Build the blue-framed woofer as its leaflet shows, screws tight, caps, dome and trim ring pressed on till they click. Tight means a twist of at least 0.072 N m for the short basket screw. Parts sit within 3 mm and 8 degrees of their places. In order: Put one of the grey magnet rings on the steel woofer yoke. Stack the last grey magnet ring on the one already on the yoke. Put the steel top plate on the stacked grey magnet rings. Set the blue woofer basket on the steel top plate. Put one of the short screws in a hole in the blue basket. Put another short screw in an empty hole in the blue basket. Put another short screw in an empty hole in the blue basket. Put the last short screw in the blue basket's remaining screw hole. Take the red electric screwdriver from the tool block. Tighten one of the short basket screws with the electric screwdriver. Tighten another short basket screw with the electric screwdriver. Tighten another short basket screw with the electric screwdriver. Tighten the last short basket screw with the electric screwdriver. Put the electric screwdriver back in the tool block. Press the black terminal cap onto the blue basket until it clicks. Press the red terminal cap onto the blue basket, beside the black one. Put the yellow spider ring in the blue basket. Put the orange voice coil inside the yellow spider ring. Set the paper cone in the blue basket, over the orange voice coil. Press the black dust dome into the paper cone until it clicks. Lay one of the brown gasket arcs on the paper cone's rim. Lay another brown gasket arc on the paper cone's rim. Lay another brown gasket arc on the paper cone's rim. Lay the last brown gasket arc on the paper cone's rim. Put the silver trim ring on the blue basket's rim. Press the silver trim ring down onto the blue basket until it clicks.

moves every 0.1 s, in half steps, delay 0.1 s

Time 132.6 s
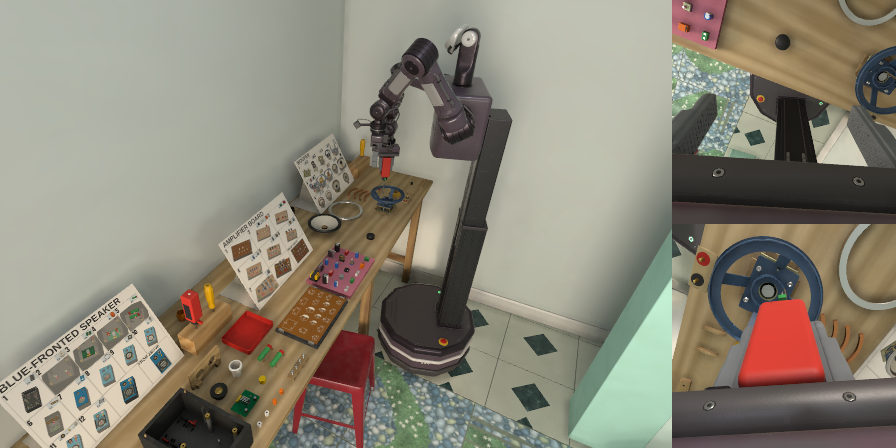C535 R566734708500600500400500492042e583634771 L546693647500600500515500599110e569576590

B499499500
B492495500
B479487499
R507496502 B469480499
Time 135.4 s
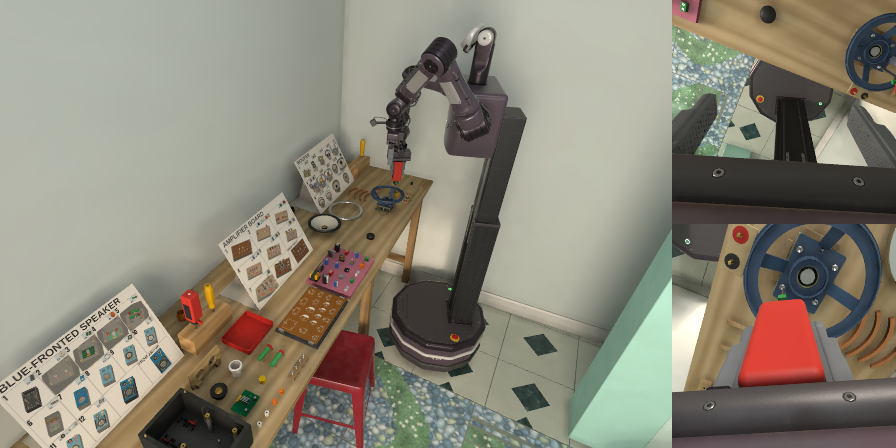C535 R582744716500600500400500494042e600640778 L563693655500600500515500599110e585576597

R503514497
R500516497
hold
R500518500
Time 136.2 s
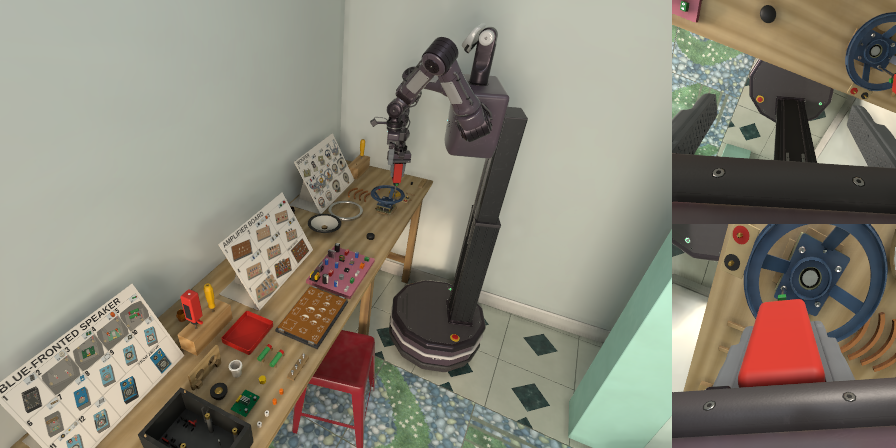C535 R582746715501600501400501494042e599641777 L563693655500600500516500599110e585576597

R502518499
hold
hold
hold
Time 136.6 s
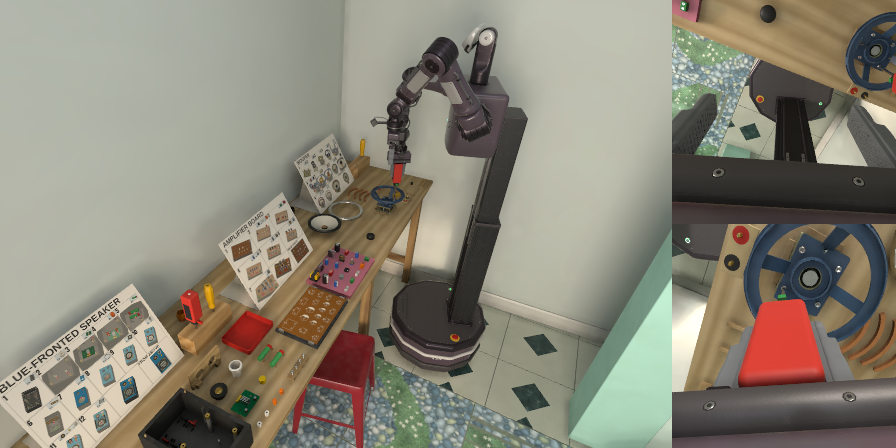C535 R582746715501600501400501494042e599641777 L563693655500600500516500599110e585576597

R503518500
hold
hold
hold
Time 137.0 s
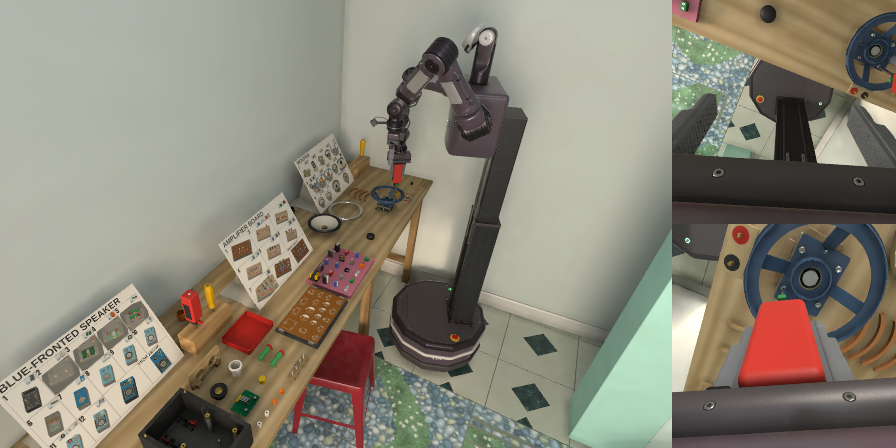C535 R583746715501600500400501494042e599641777 L563693655500600500516500599110e585576597

R502518499
hold
hold
hold
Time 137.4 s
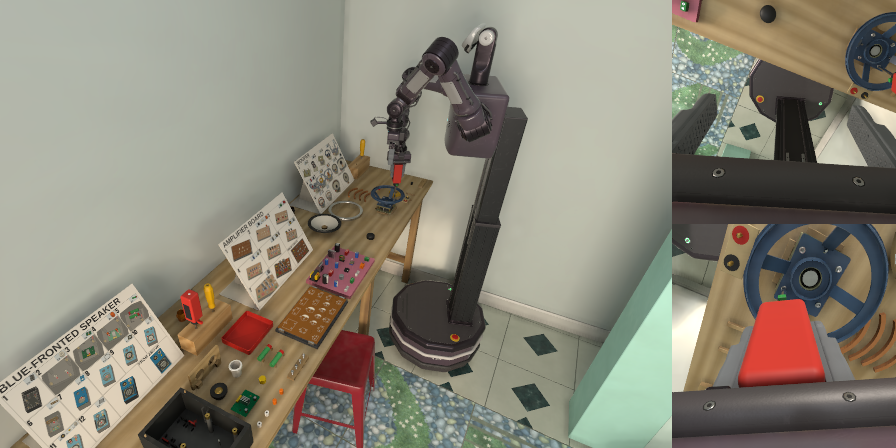C535 R582746715501600501400501494042e599641777 L563693655500600500516500599110e585576597

R503518500
hold
hold
hold
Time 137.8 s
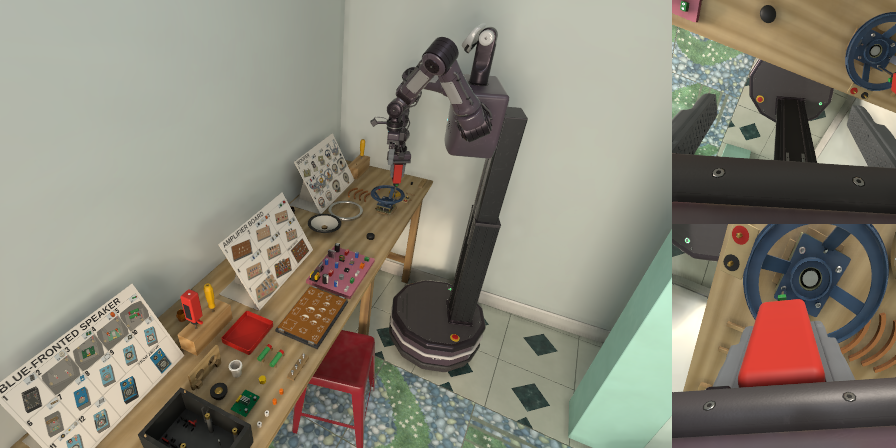C535 R583747715501600500400501494042e599641777 L563693655500600500516500599110e585576597

hold
hold
hold
hold
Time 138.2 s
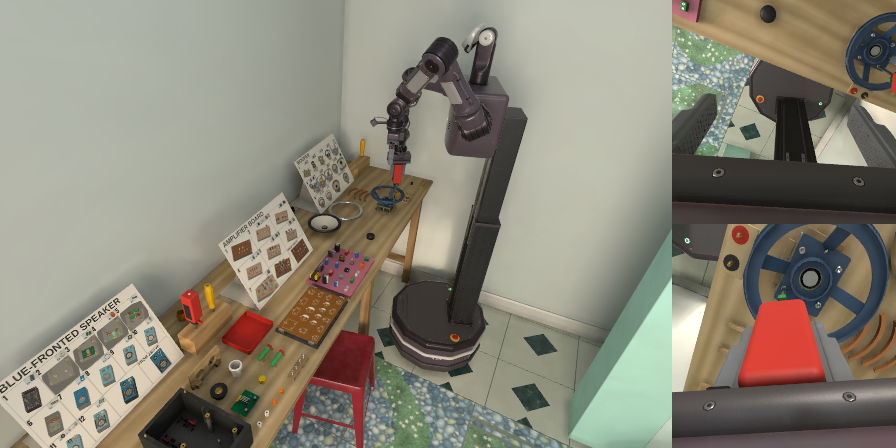C535 R583747715501600500400501494042e599641777 L563693655500600500516500599110e585576597

hold
hold
R502514499
hold
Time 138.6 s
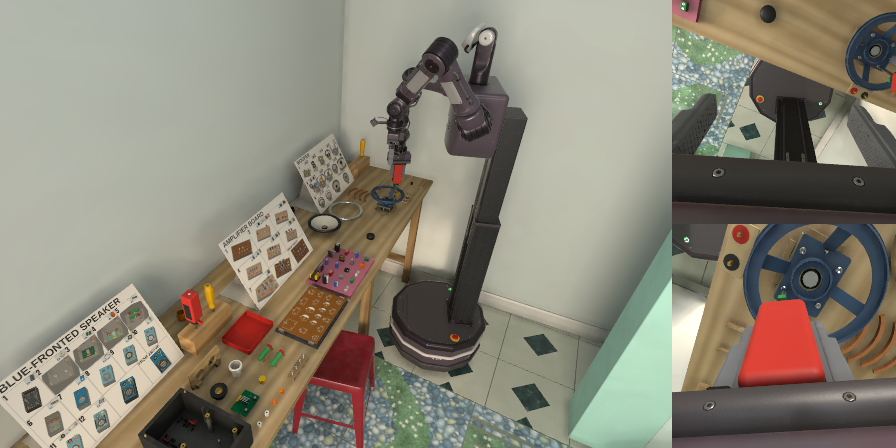C535 R583747715501600500400501493042e599641777 L563693655500600500516500599110e585576597

hold
hold
hold
hold
